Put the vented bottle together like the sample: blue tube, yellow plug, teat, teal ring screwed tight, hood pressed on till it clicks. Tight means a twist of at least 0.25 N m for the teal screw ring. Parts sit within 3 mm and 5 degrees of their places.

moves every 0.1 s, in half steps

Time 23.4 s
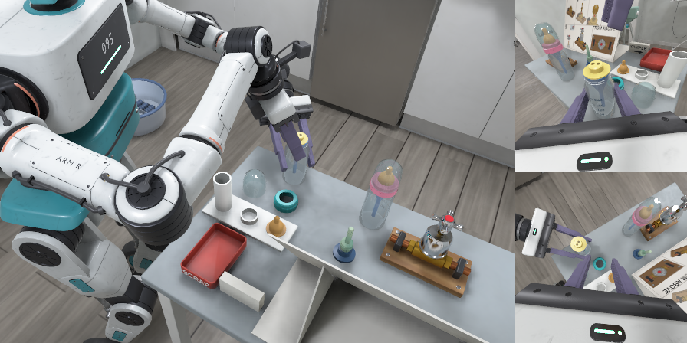C546 R520653411537592512532500405050e467610339 L526682428521544413403499476057e457654539

R475524411500514500500
R480546421500514500500
R482566436500514500500
R488582453499514497500
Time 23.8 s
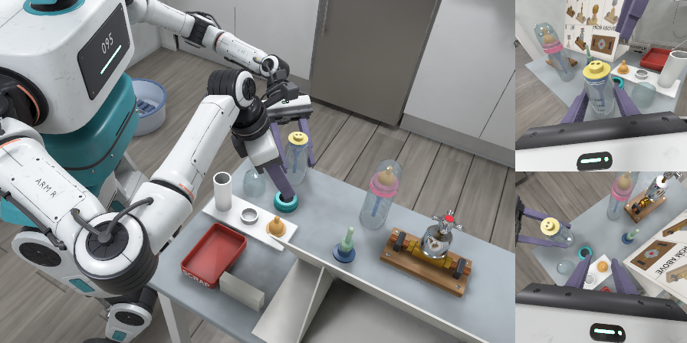C546 R515665395539592509522500402050e458616324 L526682428521544413403500476057e457654539

R493586471499514497500
R496574485500510500500
R498556495500506500500
R501530498
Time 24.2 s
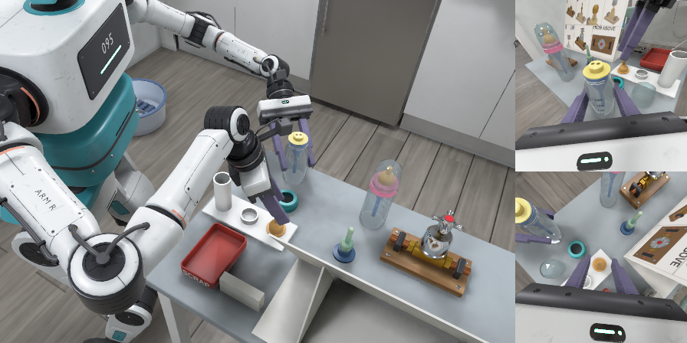C546 R514680393540592506515500401050e454624322 L526682428521544413403500476057e457654539

hold
R500500500
hold
R500504500
R497518501
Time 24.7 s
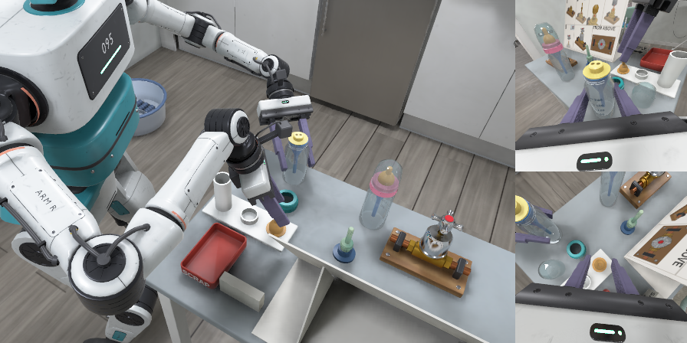C546 R515680393540591506515500401050e453625322 L526682428521544413403500476057e457654539

R496536500
R498544499
R500542500
R497536501
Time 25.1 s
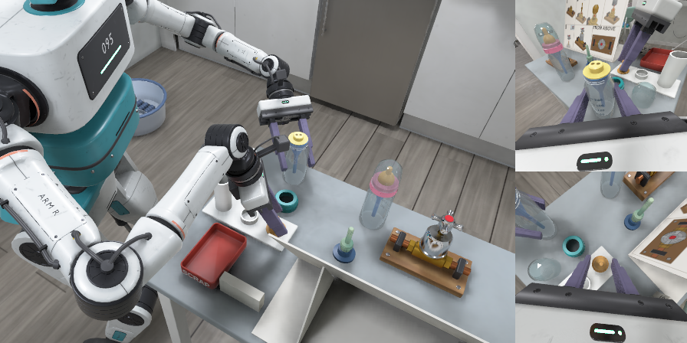C546 R514690393540591506515500401050e452629322 L526682428521544413403500476057e457654539

R500526500
R500514500
R500504500
hold
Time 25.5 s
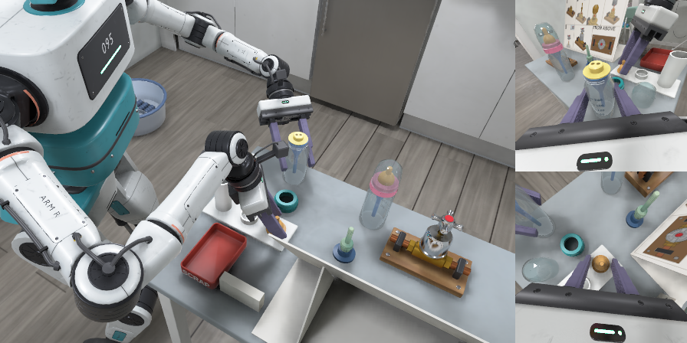C546 R514692393540591506515500401050e452631322 L526682428521544413403500476057e457654539

R500500500501500498478
hold
hold
hold
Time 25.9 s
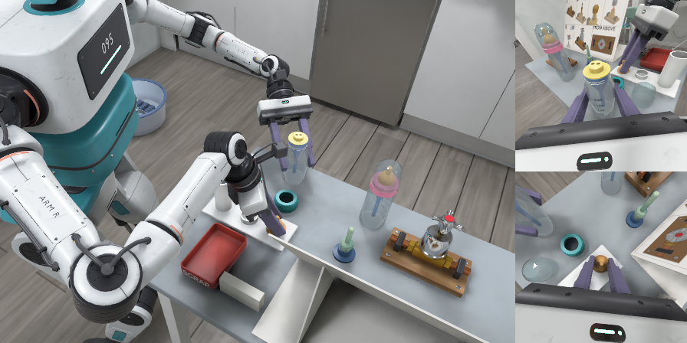C546 R514692393541591506515500401031e451631322 L526682428521544413403500476057e457654539

hold
hold
R500470500
R502438501500496500500
R502418505499492502500e512456497
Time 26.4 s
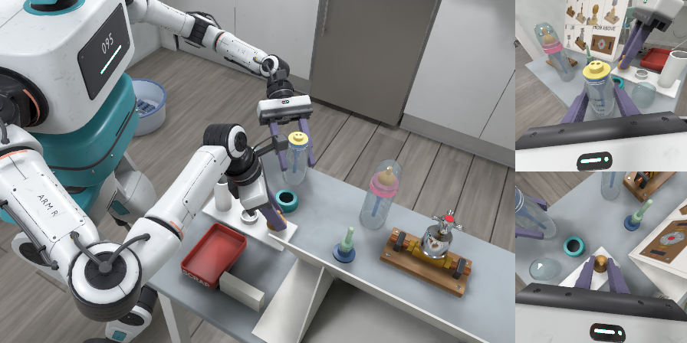C546 R514686393541591507516500401029e452628321 L526682428521544413403500476057e457654539

R502410510499490502500e515450500
R504404517500488500500
R505406524500486500500
R510414537499488502500
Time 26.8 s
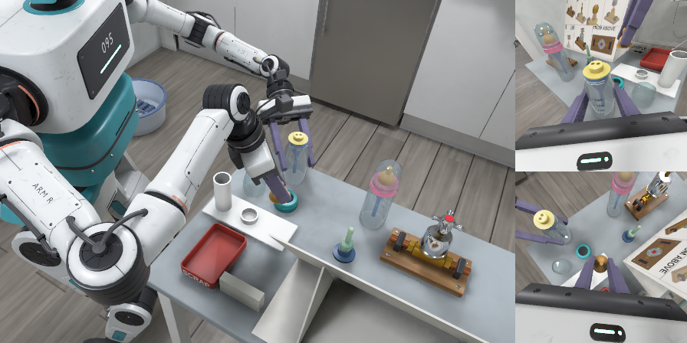C546 R515665396540591510525500403029e456618323 L526682428522544413403500476057e457654539

R515422550499488502500
R521438568500488500500
R524458580500488500500
R525480589500488500500
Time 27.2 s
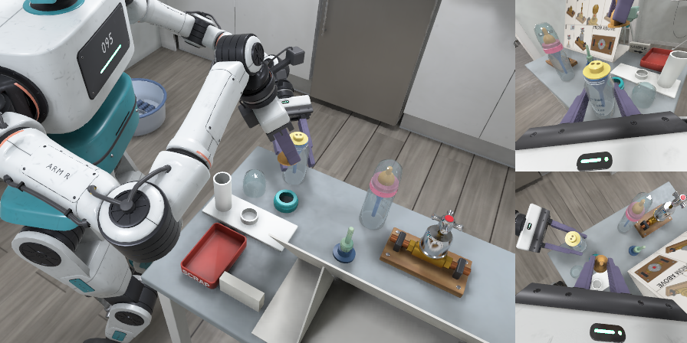C546 R519651410538592514534500406029e465610335 L526682428522544413403500476057e457654539

R527496594501488498500
R527506593501488498500
R524514585501488498500
R518528560501492498500
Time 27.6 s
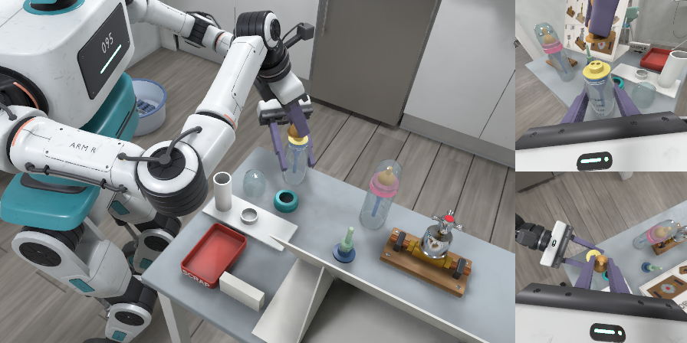C546 R525652430536592517542500409029e472609352 L526682428521544413403500476057e457654539

R510536533
R505524513
hold
hold
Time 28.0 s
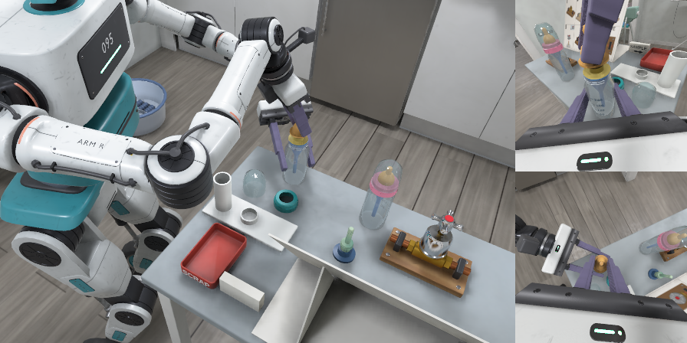C546 R526657435537591517544500410029e473612355 L526682428521544413403500476057e457654539

hold
R498506499
R498512499
R498514499
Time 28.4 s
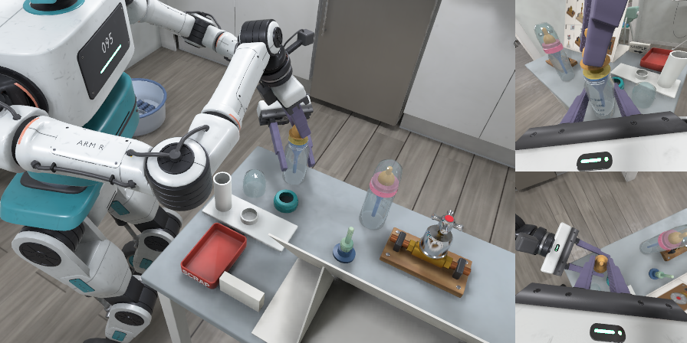C546 R526658435537591518543500410029e473612355 L526682428521544413403500476057e457654539

R500512500
R500514500
R500518500
hold
